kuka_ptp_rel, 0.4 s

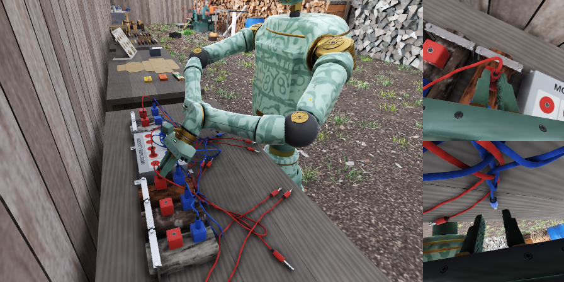R joints 82 3 -110 73 153 -125 82, 332 -64 60, -56 -38 -74, 55 -83 1, 28. L joints 65 38 -75 92 52 -84 96, 615 231 107, 64 14 -75, 21 -98 0, 12. Torso joints 383. Base. Camera 671 848 578, -29 -81 -51, -94 33 0

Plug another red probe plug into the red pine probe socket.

R: PTP_REL {A1 -2.77, A2 7.90, A3 2.27, A4 12.82, A5 -13.08, A6 9.93, A7 2.23}
R: GRIP(24.5)
L: PTP_REL {A1 0.74, A2 0.69, A3 0.72, A4 1.98, A5 1.60, A6 -2.26, A7 0.60}
L: GRIP(0.0)
